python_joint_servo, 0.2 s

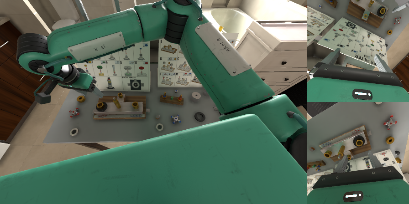R joints 104 -8 -92 94 -85 91 -55, 442 177 172, 17 -8 -98, 41 91 0, 66. L joints 122 15 -103 70 120 -98 53, 643 56 360, 0 0 -100, 0 100 0, 110. Torso joints 599. Base. Camera 123 -15 526, 52 -13 -85, -24 -97 0
right.servo_j([1.817, -0.139, -1.606, 1.633, -1.486, 1.594, -0.953])
right.gripper.move(0.066)
left.servo_j([2.127, 0.265, -1.789, 1.216, 2.091, -1.702, 0.927])
left.gripper.move(0.110)
torso.move(0.599)
base.move(0.000, 0.000, 0.000)

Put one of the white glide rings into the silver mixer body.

right.servo_j([1.831, -0.037, -1.572, 1.704, -1.420, 1.622, -0.832])
left.servo_j([2.127, 0.263, -1.789, 1.213, 2.091, -1.703, 0.926])
